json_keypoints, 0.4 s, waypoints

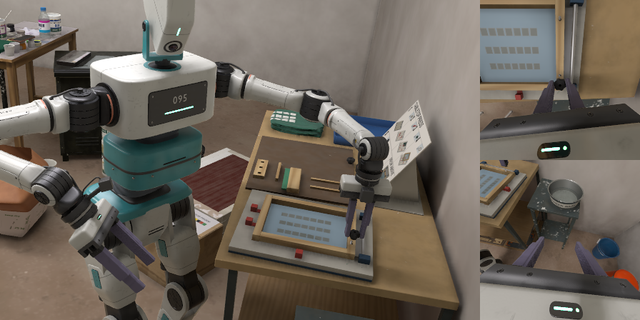R 451 -339 992, 54 45 -71, 64 -77 0, 80. L 597 274 915, 0 0 -100, 75 66 0, 29. Base. Camera 1178 -876 1719, -60 67 -45, 71 70 9
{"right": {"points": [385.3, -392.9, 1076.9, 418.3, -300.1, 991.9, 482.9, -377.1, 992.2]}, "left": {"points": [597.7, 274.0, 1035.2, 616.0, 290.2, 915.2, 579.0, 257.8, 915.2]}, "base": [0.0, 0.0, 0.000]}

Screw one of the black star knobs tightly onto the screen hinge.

{"right": {"points": [385.3, -392.6, 1077.1, 418.3, -299.8, 992.1, 482.8, -376.8, 992.4]}, "left": {"points": [589.9, 284.1, 1019.2, 597.6, 291.0, 899.1, 581.6, 277.0, 899.2]}}
